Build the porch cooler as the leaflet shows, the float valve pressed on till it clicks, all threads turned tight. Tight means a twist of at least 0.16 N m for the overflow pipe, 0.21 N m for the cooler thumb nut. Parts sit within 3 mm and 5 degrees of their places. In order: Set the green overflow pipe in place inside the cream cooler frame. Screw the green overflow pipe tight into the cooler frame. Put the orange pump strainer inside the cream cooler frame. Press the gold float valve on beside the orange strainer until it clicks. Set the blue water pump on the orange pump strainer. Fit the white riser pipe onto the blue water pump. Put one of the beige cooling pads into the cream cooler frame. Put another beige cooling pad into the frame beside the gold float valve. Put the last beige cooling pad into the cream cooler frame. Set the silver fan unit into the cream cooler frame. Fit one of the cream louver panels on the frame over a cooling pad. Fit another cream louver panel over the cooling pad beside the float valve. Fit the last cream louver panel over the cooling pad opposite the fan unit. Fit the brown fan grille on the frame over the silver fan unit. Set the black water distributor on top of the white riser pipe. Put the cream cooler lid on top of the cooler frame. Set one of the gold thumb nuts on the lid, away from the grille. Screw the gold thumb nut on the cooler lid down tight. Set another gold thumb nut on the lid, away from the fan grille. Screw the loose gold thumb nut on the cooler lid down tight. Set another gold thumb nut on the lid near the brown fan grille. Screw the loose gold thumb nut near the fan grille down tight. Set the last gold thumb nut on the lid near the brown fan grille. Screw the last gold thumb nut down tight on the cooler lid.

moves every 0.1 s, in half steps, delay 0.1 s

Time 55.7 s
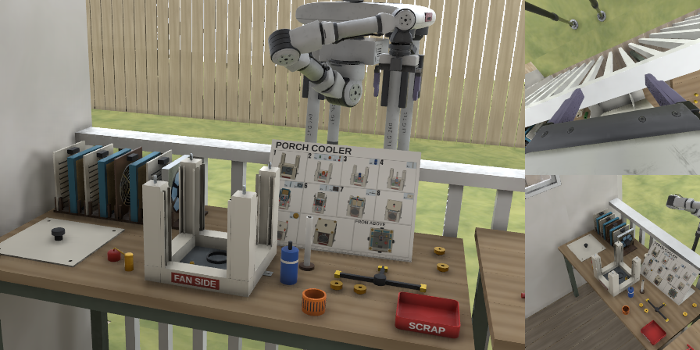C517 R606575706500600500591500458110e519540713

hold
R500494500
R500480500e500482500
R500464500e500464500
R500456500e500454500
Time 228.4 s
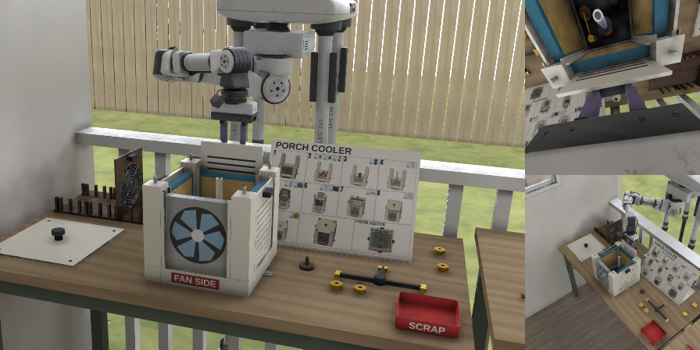C517 R485602628500600501404500527039e433556701

R500572500500502500500
R500548500
R499528502
R500510500
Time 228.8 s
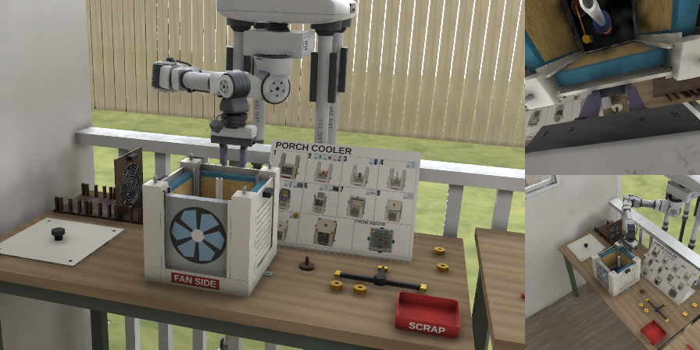C517 R485618628500600501404500527039e431564701

R500502500
hold
hold
R500502500500500500510
R500500500500500500508
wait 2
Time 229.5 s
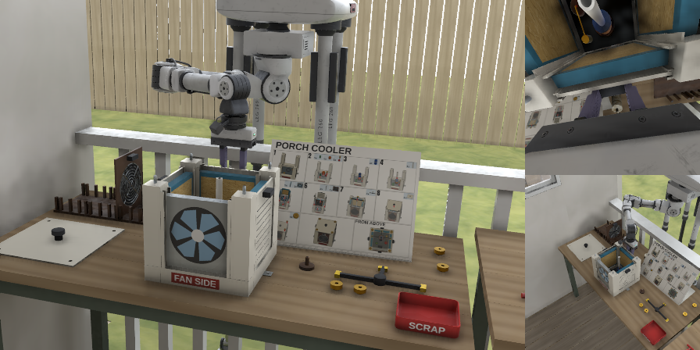C517 R485619628500600500404500527043e431565701

hold
hold
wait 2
R500472500
R497444503500496500500
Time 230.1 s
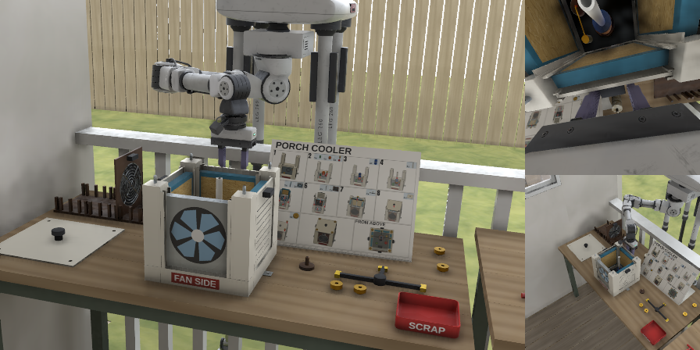C517 R485619628500600501404500527047e431564701

R481426513499488497500
R461430529498478495507
R438452547496464489500
R418478562495450487500
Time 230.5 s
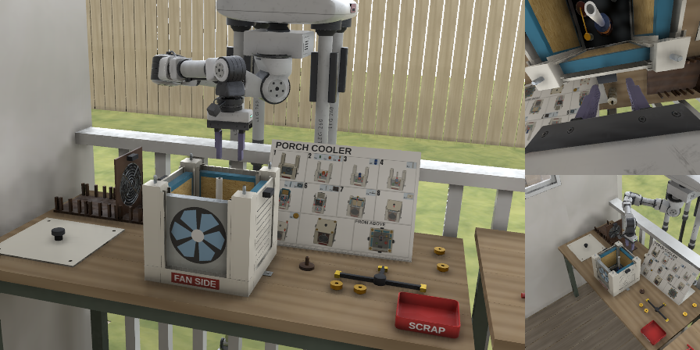C517 R481606631502600500402502520047e430559706

R402494572493442486500
R398498577489438486500
R397500579487438485500e478532624
R395500578486438487500e487526621
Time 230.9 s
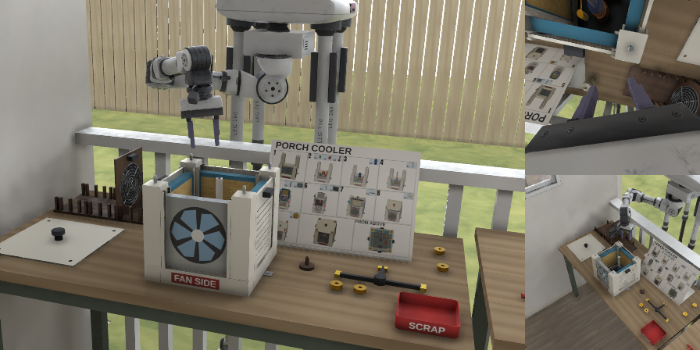C517 R463603644512599497402511481054e421567728

R393500577484438486500e497516615
R395500578482436487500e504510603
R395500578481438489500e510502596
R398498577479438488500e512494580
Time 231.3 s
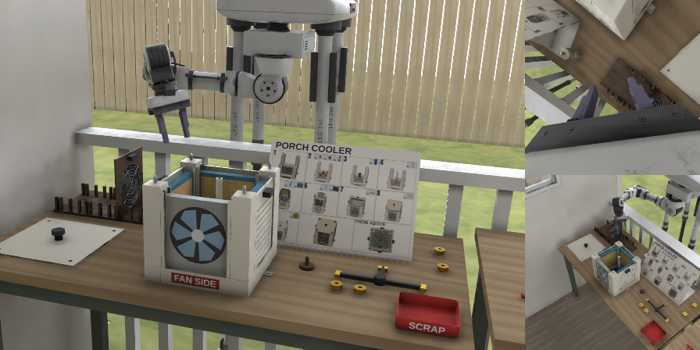C517 R441603660525597493421516440054e420571752

R401498574478442490500e514492567
R407500570478446490500e514486557
R421500559479454493500e511480538
R435502548483462494500e510476526
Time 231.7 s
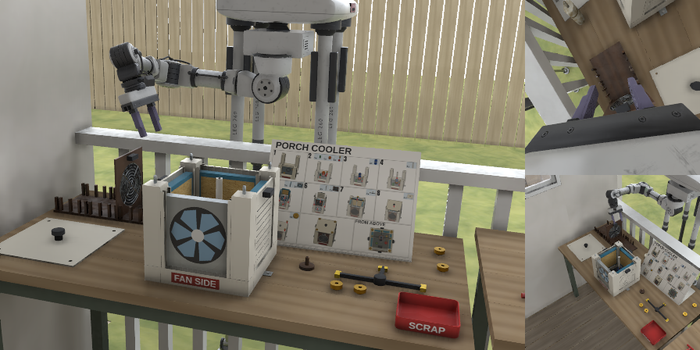C517 R421603676536593491453509412054e423570767

R455512532488474497500e506494516
R469520521492484499500
R484526511496492500500
R494520504
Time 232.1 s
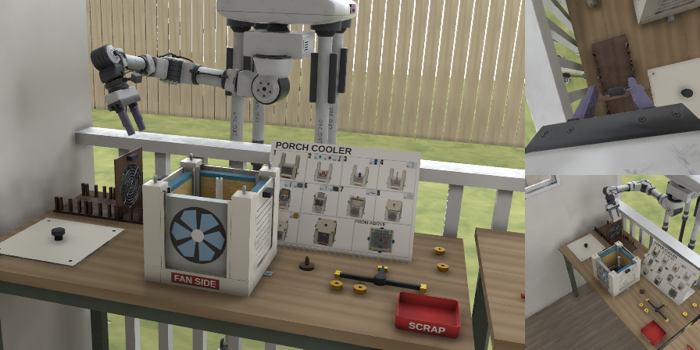C517 R410605683541591489472501404054e424568771

R500512500
R500508500
R500504500
hold
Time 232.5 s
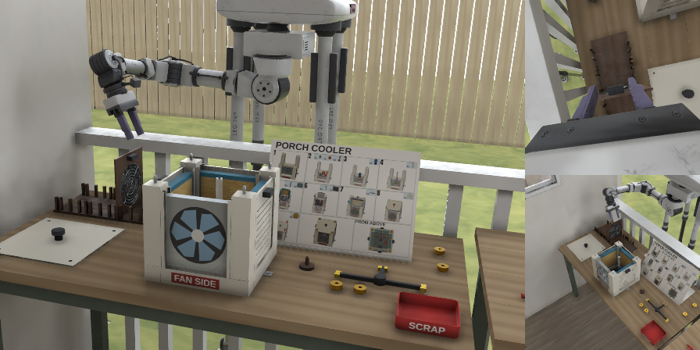C517 R410608684541591489473501404054e424570771

hold
R502522501
R502546501
R501560503
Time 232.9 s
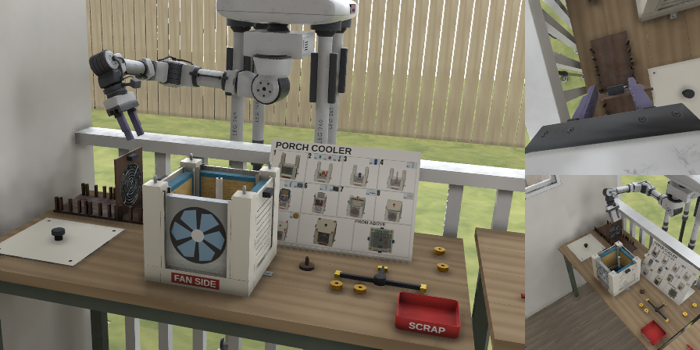C517 R410609684541591489473501404054e424571772

R500558500
R500556500
R500550500
R500536500
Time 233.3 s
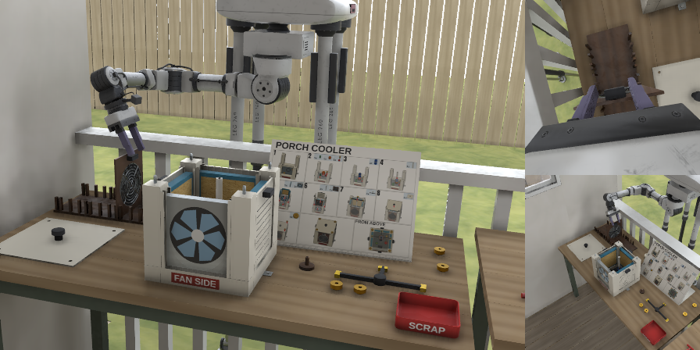C517 R410621684541591489473501404054e425577773

R500520500500500500460
R500510500500500500460
R500506500500500500460
hold
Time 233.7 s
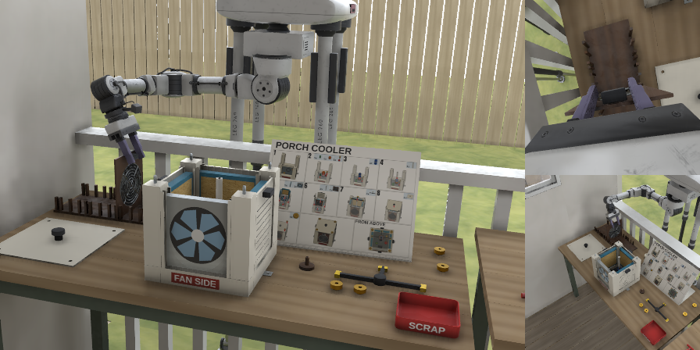C517 R410627684541591489473501404054e425580773

R500500500500500500460
R500500500500500500490
R500500500500500500490
R500500500500500500490
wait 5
R500472500
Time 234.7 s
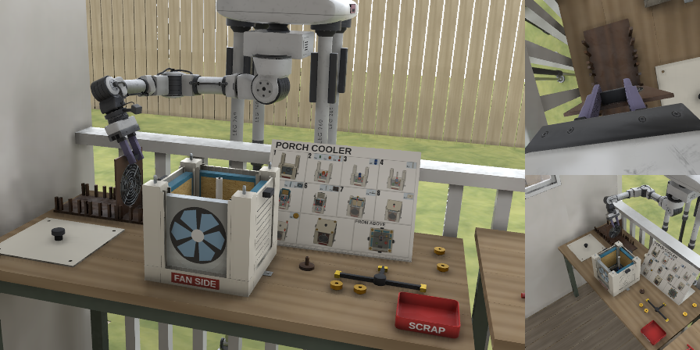C517 R410627684541591489473501404040e425580773

R500440500
R498402499
R500378500
R501366498e502406490
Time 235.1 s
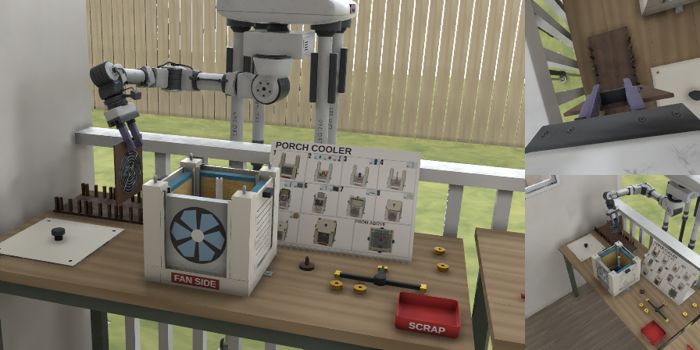C517 R410613684541591489473501404040e424575772

R503366493500502500500e507396485
R511370474500510500500e507406475
R523382449500518500500e506428463
R535404421500526500500e503440453
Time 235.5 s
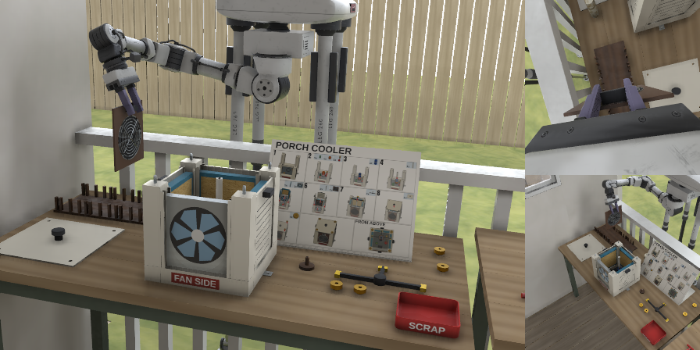C517 R411586681541590487468501405040e425557769

R545428400500534500500e501452444
R551450385500540500500e497468437
R554462380499544502500
R555468378497544501500
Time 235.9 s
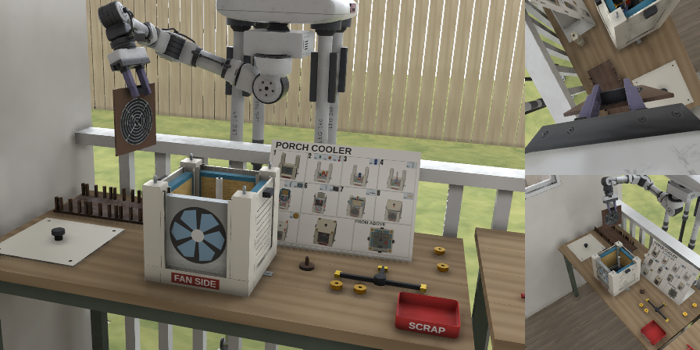C517 R421572660536591478446501416040e425546758

R554468380500544500500e505474425
R552468379500544500500e502492413
R553468377499544502500e504500403
R553468377497544501500e513494403
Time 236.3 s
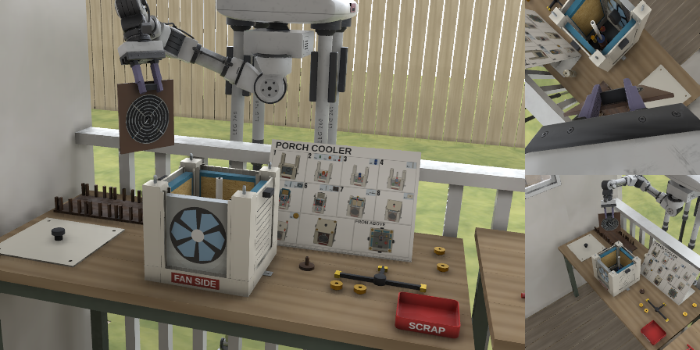C517 R432566635527591469423501436040e426541742

R552466379497544501500e520494397
R551466381497544501500e527492390
R551466381500544500500e539490388
R551466381500544500500e551490381
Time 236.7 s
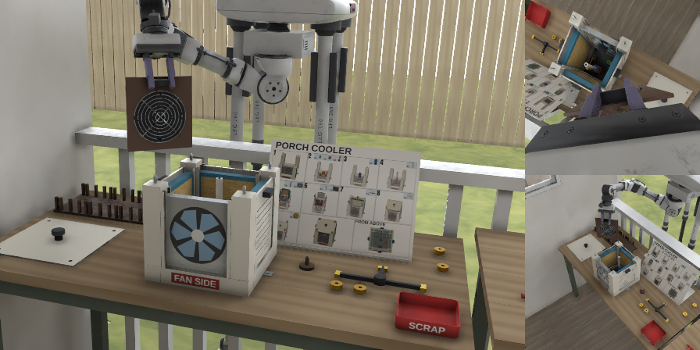C517 R443559610516591461407501463040e430540720

R551468381499544502500e565490380
R552468379499544502500e581490378
R550470382499544502500e596488379
R548474388499542502500
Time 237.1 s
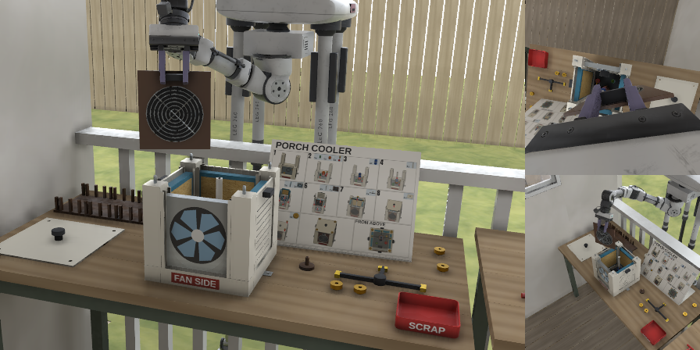C517 R452553589505591459401501489040e443538696

R545482395499540502500
R540504406499536502500
R535538417499532502500
R522566440499522502500
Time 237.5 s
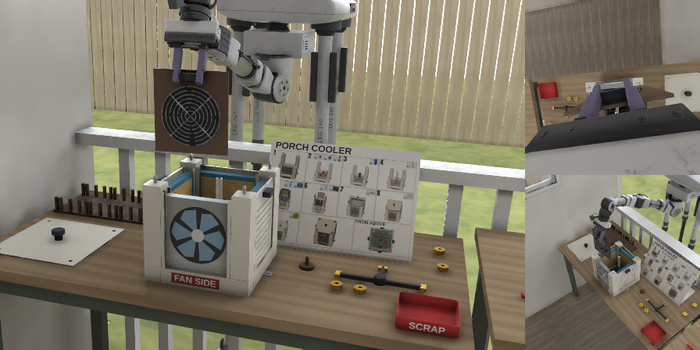C517 R464551566492591459402500519040e468535674

R510578467499512502500
R498564490
R496540500
R499518502
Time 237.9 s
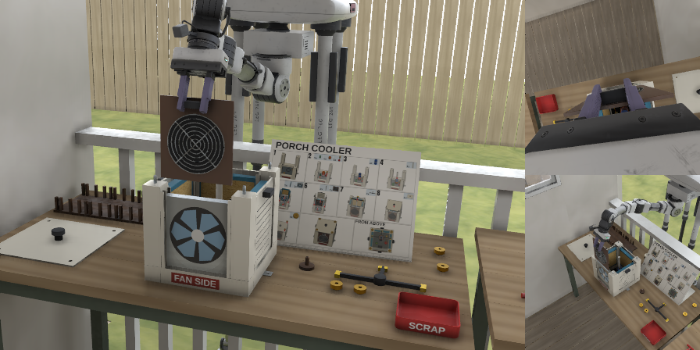C517 R466564559488590459404500527040e472541669

R502508501
R499504502
R497502501
hold
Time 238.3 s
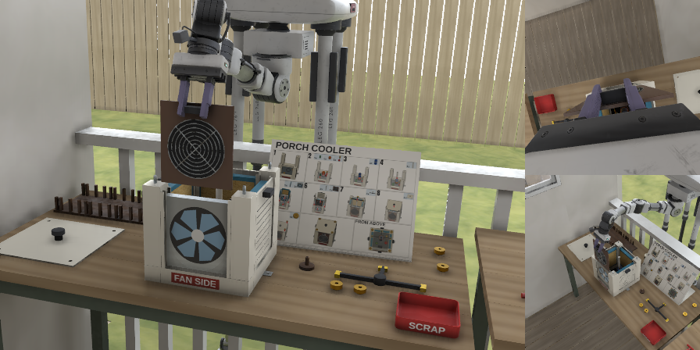C517 R466566559488591459404500527040e470543669

hold
hold
R500504500503502499500
R500510500
R501514498
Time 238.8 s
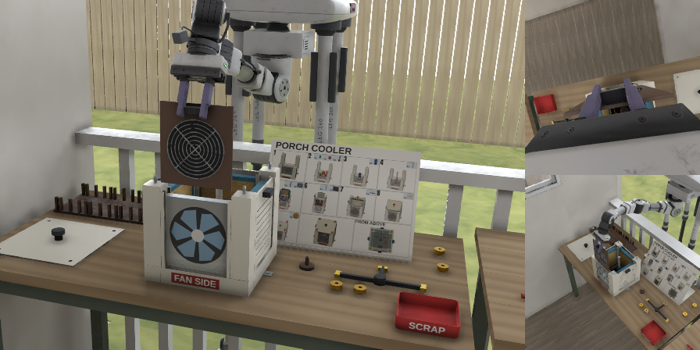C517 R466567559488591460404500527040e470543669

R500512500
R499510502
R501510503
hold
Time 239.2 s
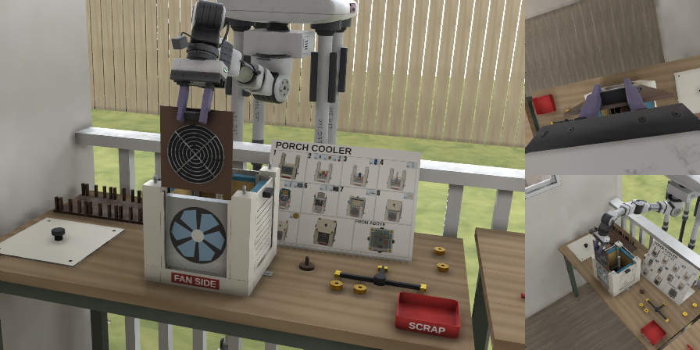C517 R466570559488591460404500528040e469544669

R500502500
hold
hold
R499510502
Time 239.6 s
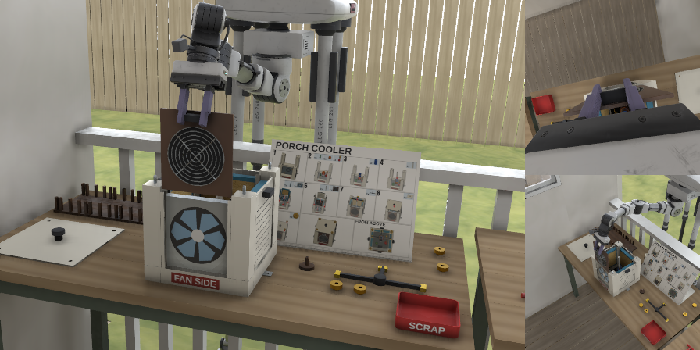C517 R466571559488591460404500528040e469545669

R499524502
R500540500
R500550500
R500570500
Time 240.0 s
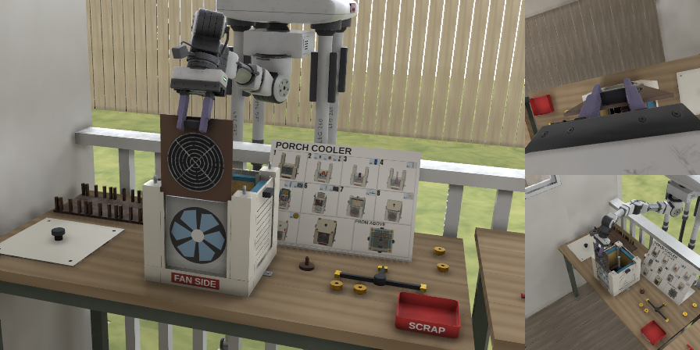C517 R466575559488591460404500528040e466547670

R499588502
R499600502
R502600501
R502598501
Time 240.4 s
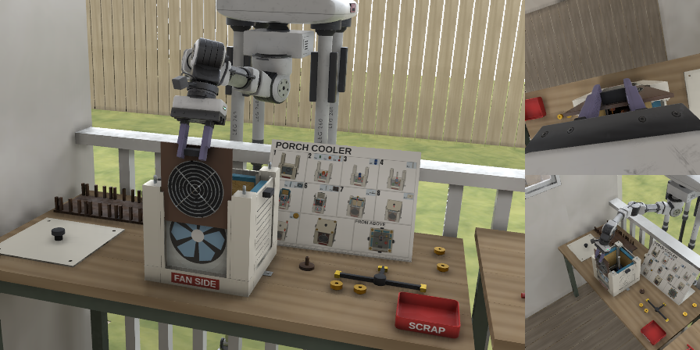C517 R466592559488591460404499528040e460554671

R502596501
R499588502
R499574502
R500548500
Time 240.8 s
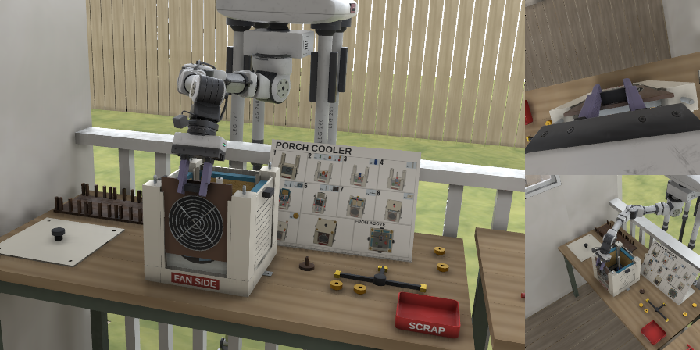C517 R466612559488591460404499528040e456563672

R502528501
R502510501
hold
hold
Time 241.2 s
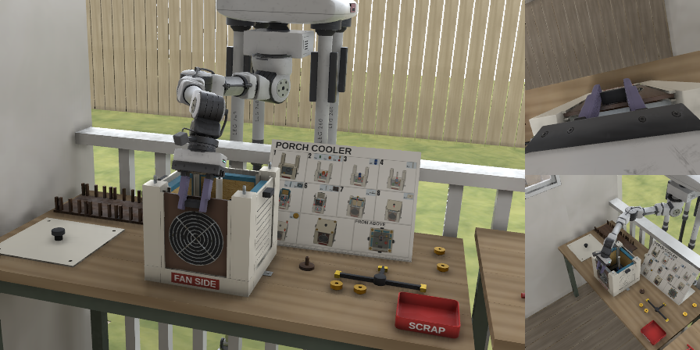C517 R466619559488591460404499528040e455567672

R500500500500500500510
R500500500500500500508
hold
hold
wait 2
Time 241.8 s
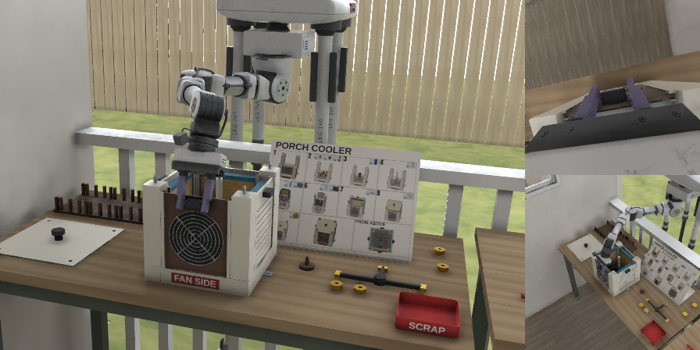C517 R466619559488591460404499528048e455567672

hold
hold
R500472500
R500440500
R500402500
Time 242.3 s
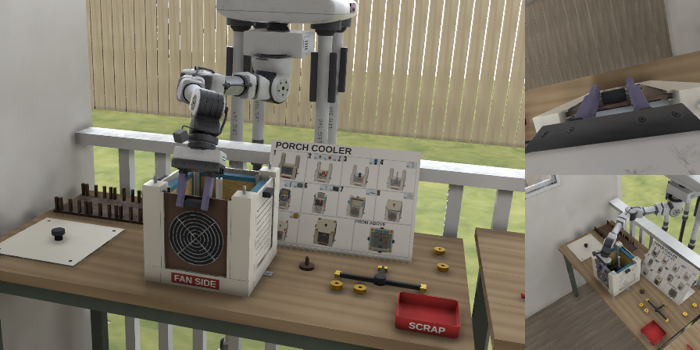C517 R466618559488591460404499528048e455566672

R504386502500500500478
R518396504
R538426508503500499500
R572476515505500498500
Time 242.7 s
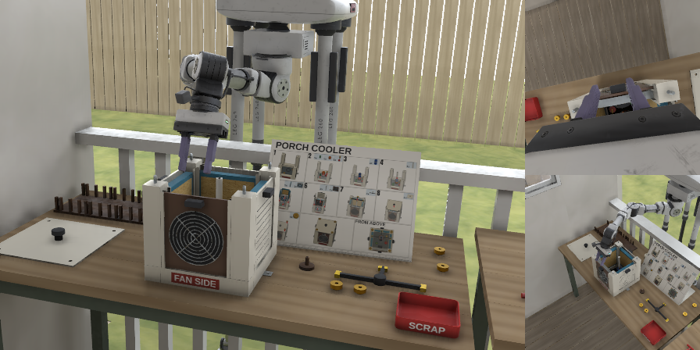C517 R467597560488591460404500528048e458556672

R600518521507500499500
R616546525507500499500
R619552527508500497500
R624554527508500497500
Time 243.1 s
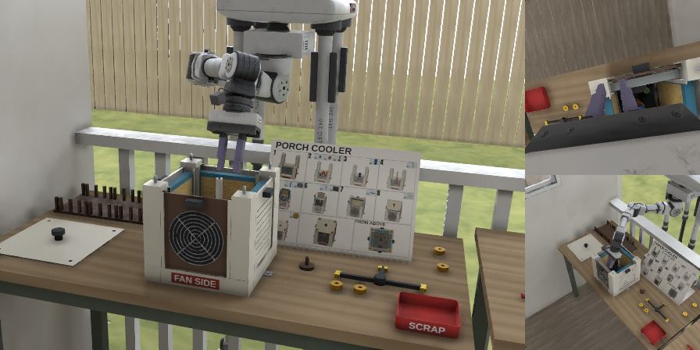C517 R488599564489593464404499528026e462554670

R626556528510500498500
R626558528510500498500
R624556527508500497500e550528467
R621554528508500497500
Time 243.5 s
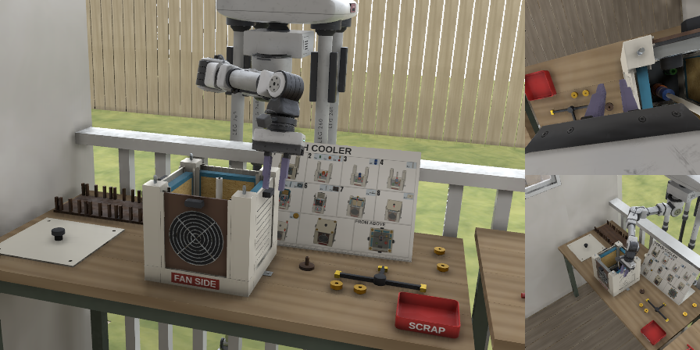C517 R514610570490595470404499528026e469557665

R622554526508500497500
R622554526508502497500
R624556527508500497500
R624554527508500497500
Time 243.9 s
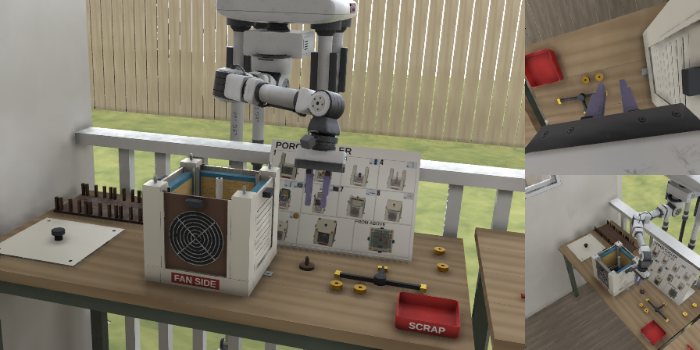C517 R539621575492597475404499529026e481563659

R624554527508500497500
R624554527508500497500
R619558527507500499500
R608570524505500498500
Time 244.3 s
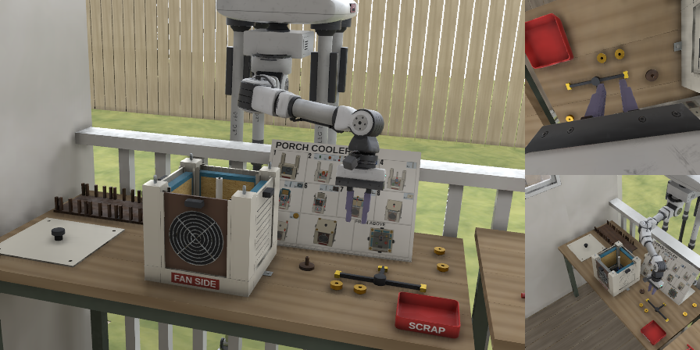C517 R564632581493598481404499529026e498569654

R590582520505500498500
R556586512
R526578505
R504554500
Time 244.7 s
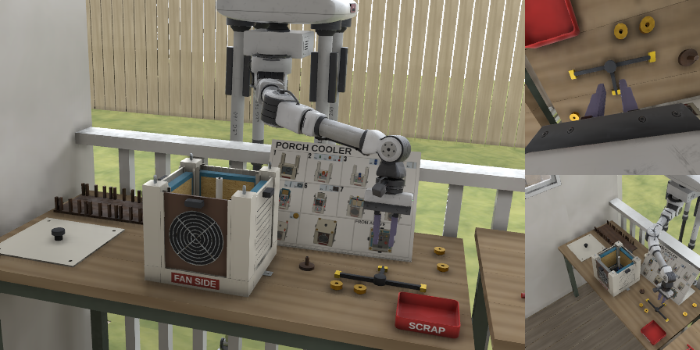C517 R579647585494599484404499529026e515578653

R500528500
R500510500
R500506500
R500504500
